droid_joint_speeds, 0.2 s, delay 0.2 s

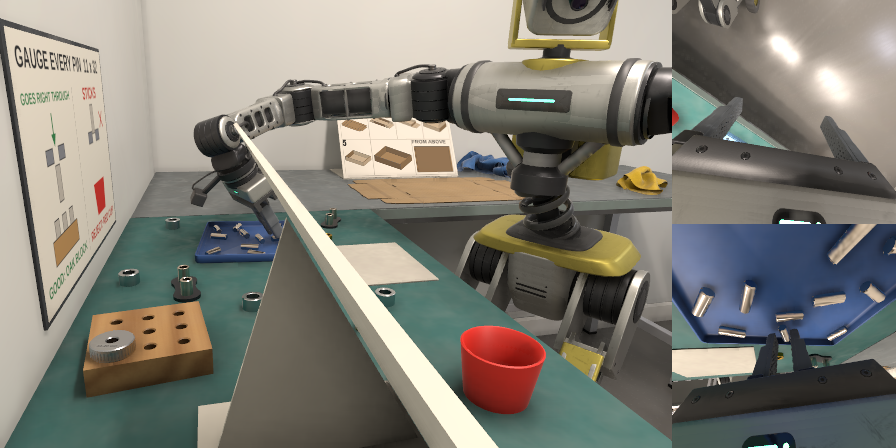R joints 76 69 -86 94 -78 106 37, 335 -371 830, -50 10 -86, -18 -98 0, 18. L joints 38 106 -31 112 105 -92 13, 303 463 960, 0 0 -100, 0 100 0, 110. Torso joints 331. Base. Camera 882 324 1096, -69 -67 -28, -70 71 3

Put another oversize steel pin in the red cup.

[-0.01, 0.00, -0.01, 0.00, -0.01, -0.02, -0.01, 0.83, 0.00, 0.00, 0.00, 0.00, 0.00, 0.00, 0.00, 0.00, 0.000, 0.000, 0.000, 0.00]
